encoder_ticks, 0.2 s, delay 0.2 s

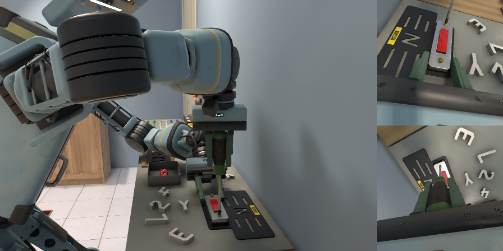R joints -34 116 67 118 -79 86 -22, 442 -319 157, 1 1 -100, -96 29 -1, 29. L joints 74 -1 -60 79 -103 54 -45, 458 -214 20, -10 -86 -50, -99 11 -1, 42. Torso joints 378. Base. Camera 235 -927 381, 22 95 -22, 97 -23 -1
1666,3363,2816,3392,1147,3027,1795,29,2887,2042,1360,2944,874,2663,1536,42,378,0,0,2048

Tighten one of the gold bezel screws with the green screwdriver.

1693,3369,2776,3395,1155,3005,2359,0,2890,2042,1361,2944,875,2665,1537,30,377,0,0,2048
